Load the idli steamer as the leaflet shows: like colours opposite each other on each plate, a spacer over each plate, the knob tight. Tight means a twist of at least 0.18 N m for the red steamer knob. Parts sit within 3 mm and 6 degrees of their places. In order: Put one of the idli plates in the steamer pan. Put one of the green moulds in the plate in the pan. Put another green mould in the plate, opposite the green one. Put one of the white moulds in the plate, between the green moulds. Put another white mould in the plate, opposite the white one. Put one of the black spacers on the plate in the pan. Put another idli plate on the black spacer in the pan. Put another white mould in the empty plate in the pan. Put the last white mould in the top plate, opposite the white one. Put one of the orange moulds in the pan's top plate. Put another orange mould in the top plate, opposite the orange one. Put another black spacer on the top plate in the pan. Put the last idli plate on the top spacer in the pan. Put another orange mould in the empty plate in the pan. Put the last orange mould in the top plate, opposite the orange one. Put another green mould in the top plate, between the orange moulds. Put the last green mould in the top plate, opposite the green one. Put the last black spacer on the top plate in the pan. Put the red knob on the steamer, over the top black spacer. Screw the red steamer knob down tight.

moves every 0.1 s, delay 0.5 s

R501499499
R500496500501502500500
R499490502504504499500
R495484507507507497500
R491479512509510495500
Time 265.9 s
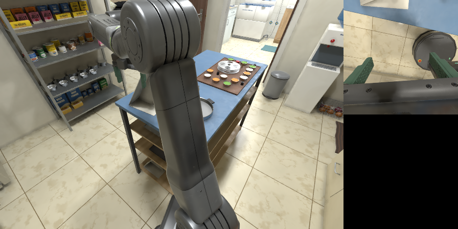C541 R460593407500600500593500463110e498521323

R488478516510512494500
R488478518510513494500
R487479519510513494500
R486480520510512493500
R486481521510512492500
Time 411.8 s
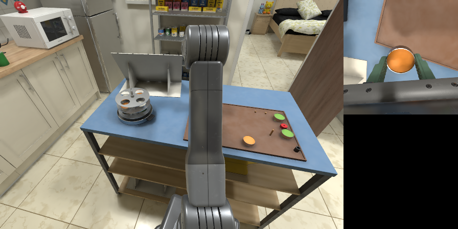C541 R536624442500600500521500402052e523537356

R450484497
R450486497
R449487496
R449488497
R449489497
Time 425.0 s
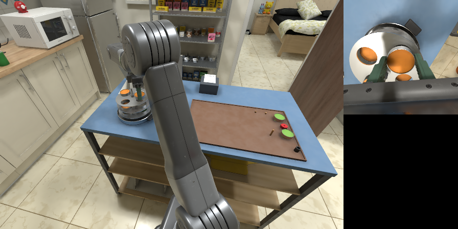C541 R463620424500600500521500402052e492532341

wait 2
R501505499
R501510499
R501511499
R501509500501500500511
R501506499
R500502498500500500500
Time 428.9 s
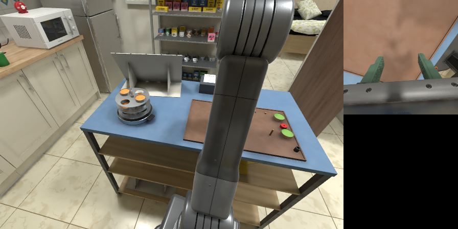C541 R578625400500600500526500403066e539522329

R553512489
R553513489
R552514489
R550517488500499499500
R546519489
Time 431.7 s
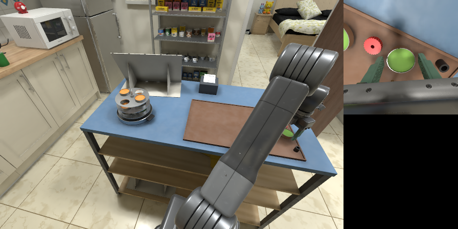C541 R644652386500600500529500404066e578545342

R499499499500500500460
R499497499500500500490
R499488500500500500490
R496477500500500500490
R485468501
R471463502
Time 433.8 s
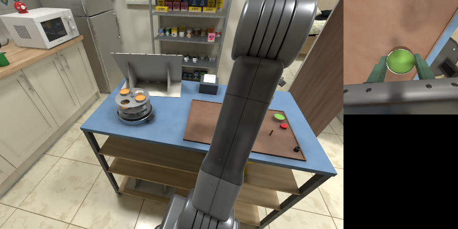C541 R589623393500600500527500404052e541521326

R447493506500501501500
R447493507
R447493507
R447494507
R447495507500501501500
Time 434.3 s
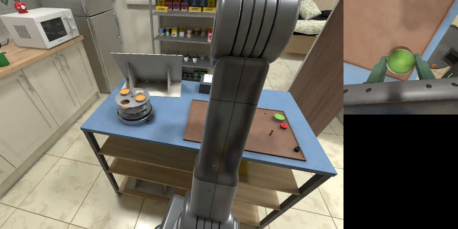C541 R561618396501600500526500403052e530517320

R447495507
R447495508
R447496508
R447496508501501500500
R447496508
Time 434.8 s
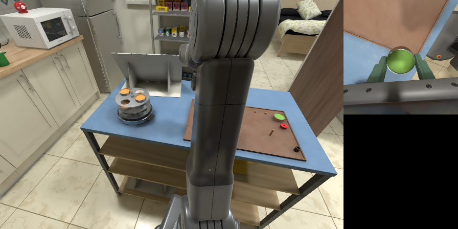C541 R532615401501600500525500403052e521516318

R447497508
R448497509500500501500
R448498509500501501500
R448499510
R448500510
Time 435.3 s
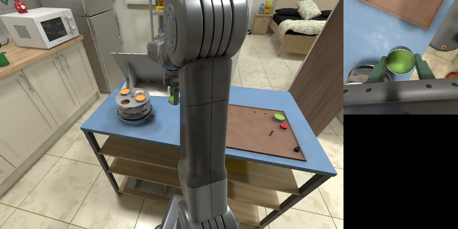C541 R503613405501600500523500403052e513518320

R448501511
R449502511500501501500
R451507513
R456511514
R471515511
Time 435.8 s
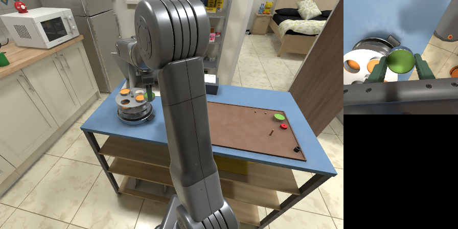C541 R471612411501600500522500402052e498524329

R486516507
R497510503
R500503500
hold
hold
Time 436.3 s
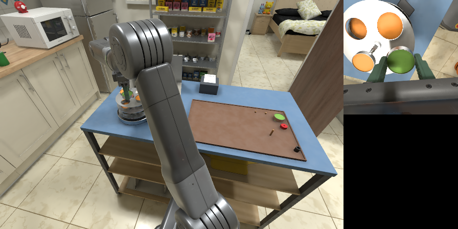C541 R446616418500600500521500402052e485534339

hold
hold
R502499499
R503499498
hold
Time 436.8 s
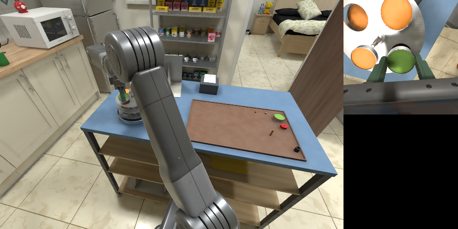C541 R444620420500600500521500402052e483535340

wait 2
R501504499
R501509499
R501511499
R500510499500501500511
R500506499
hold
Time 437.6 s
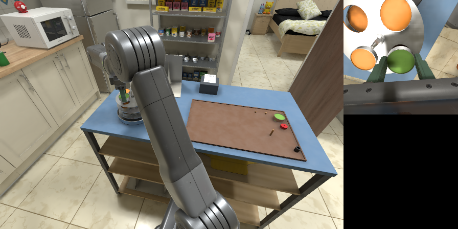C541 R444620420500600500521500402052e484535340

R501499499
hold
hold
R502488497500499500500
R506478494
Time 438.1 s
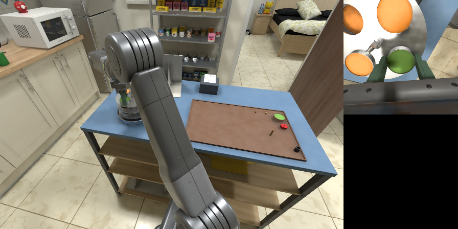C541 R444625420500600500520500402063e483536341

R521474487500498500500
R538478483500498500500
R550485484500498500500
R554493487500497500500
R555498490500497500500
R556500492500497499500
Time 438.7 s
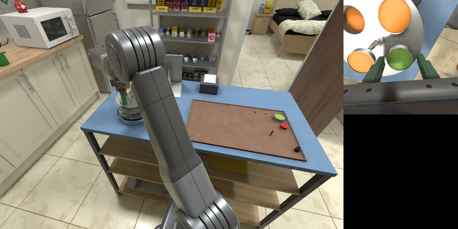C541 R445621419500600500521500402063e484534339

R556502494500497499500
R556503495
R556503496500498500500
R556504497500497500500
R556505498500497499500
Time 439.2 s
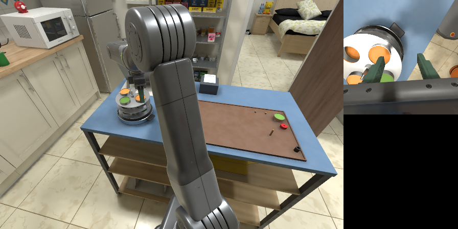C541 R473615411499600500526500404063e502522328

R556506498500498499503
R556506498500498500500
R556506499500497500500
R556506500500497499500
R556507500500498499500
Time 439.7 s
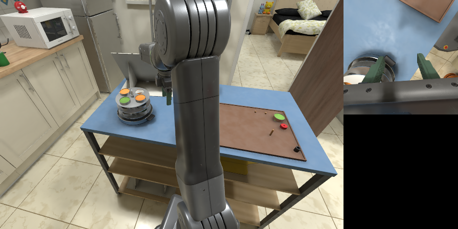C541 R503617409499600500531500405063e513519325

R556507500500498499500
R556507501500497499500
R555508501500497499500
R555508501500498500500
R555508501500498500500
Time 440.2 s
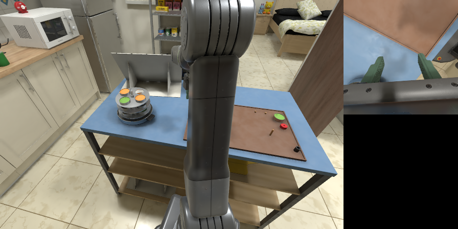C541 R530620409499600500535500406066e520520327

R555508501500497499500
R555508502501497499500
R555509502501498499500
R554509502500498499500
R554509503500497500500
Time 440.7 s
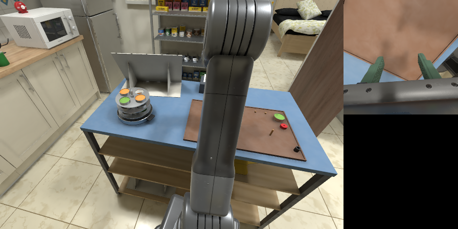C541 R563625410499600500540500408066e534524335

R554509503500497500500
R555510503500498499500
R554511504500498499500
R554511503500497500500
R554511503501497500500
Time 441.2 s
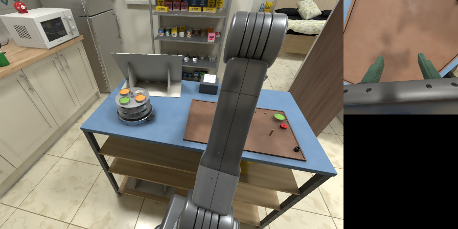C541 R590630411500600500544500410066e545529341

R553512504501498499500
R552513504500498499500
R549514504500497499500
R538513503
R524511502
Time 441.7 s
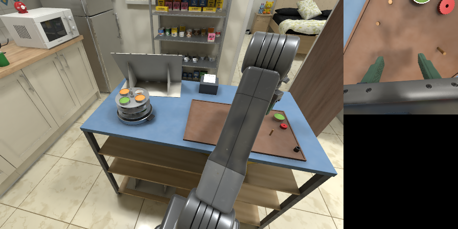C541 R620636413499600499549500413066e562541350

R511506501
hold
hold
hold
R499499499500499500500
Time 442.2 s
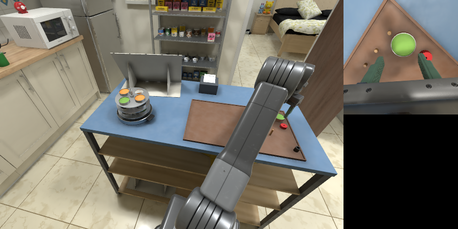C541 R646643415499600500552500415066e578559356

R499500499
R500507500
R501513501
R501515501
R500513500
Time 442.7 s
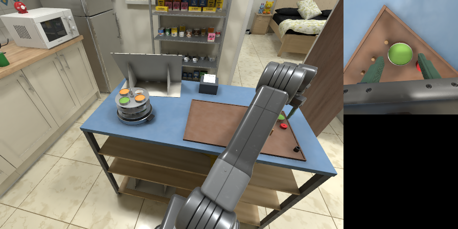C541 R649645415500600500553500415066e581562357

R499508499
hold
hold
R499498500500500500460
R499499500500500500460
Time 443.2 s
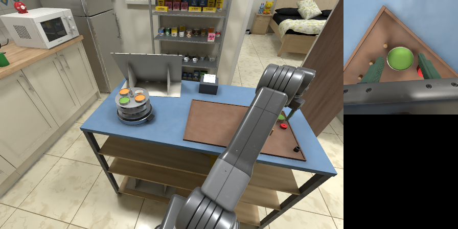C541 R650650416500600500553500415066e582565358

R499499499500500500460
R499499499500500500460
R499497499500500500490
R497488500500501500490
R493477500500501499490
